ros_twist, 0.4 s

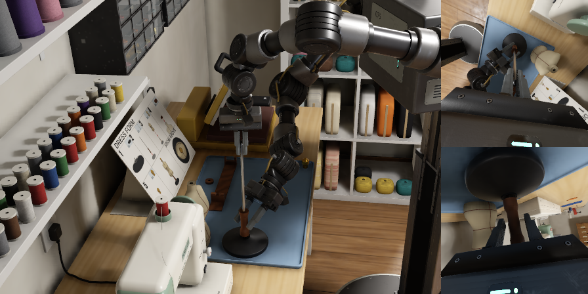R 578 80 89, 72 44 -54, -53 85 -1, 40. L 577 78 332, 0 0 -100, 97 -24 0, 7. Base. Camera 904 1485 1167, -16 -85 -50, -98 21 -5

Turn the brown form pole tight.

right_twist: {linear: {x: -0.001, y: 0.001, z: 0.000}, angular: {x: 0.00, y: -0.01, z: 0.45}}
right_gripper: {position: 0.040}
left_twist: {linear: {x: 0.000, y: 0.000, z: 0.000}, angular: {x: 0.00, y: 0.00, z: -2.23}}
left_gripper: {position: 0.000}
cmd_vel: {linear: {x: 0.000, y: 0.000}, angular: {z: 0.000}}
